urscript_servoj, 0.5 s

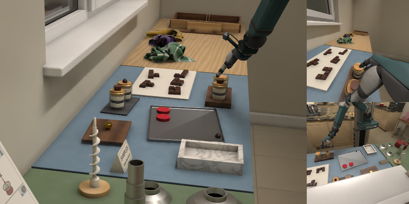R joints 75 51 94 -13 48, 270 -657 915, 52 -20 -83, -37 -93 0, 71, tips 15 -11 123, 15 105 124, 7 43 74. Torso joints 681. Camera 643 1232 1439, -6 -94 -33, -100 5 4
servoj([1.3124, 0.8909, 1.6400, -0.2339, 0.8379])
rq_move(67)
set_thumb([0.015, -0.011, 0.123])
set_index([0.015, 0.105, 0.124])
set_middle([0.007, 0.043, 0.074])
set_torso([0.681])

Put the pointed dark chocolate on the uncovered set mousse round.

servoj([1.2750, 0.8926, 1.6490, -0.2473, 0.8514])
rq_move(129)
set_thumb([0.015, 0.005, 0.122])
set_index([0.015, 0.090, 0.124])
